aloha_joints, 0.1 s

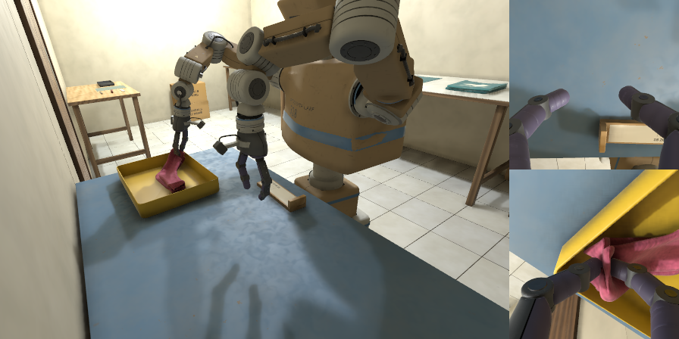R joints 123 23 -125 92 -68 14 100, 483 -273 62, 17 -12 -98, 56 83 0, 1, tips 0 0 144, 0 18 145. L joints 133 29 -117 110 -72 30 -91, 380 231 123, 0 -1 -100, 20 -98 1, 46, tips 0 31 146, 0 -31 146. Torso joints 384. Base. Camera 582 771 450, -32 -84 -43, -92 38 -5
[2.326, 0.500, -2.038, 1.917, -1.261, 0.526, -1.583, 0.36, 0.000, 0.031, 0.146, 0.000, -0.031, 0.146, 2.144, 0.401, -2.189, 1.607, -1.188, 0.244, 1.743, 0.01, 0.000, 0.000, 0.144, 0.000, 0.018, 0.145, 0.384, 0.000, 0.000, 0.000]

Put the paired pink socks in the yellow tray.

[2.326, 0.498, -2.039, 1.914, -1.262, 0.526, -1.584, 0.36, 0.000, 0.031, 0.146, 0.000, -0.031, 0.146, 2.163, 0.490, -2.199, 1.675, -1.204, 0.216, 1.748, 0.00, 0.000, 0.020, 0.131, 0.000, -0.013, 0.130, 0.384, 0.002, 0.009, 0.032]
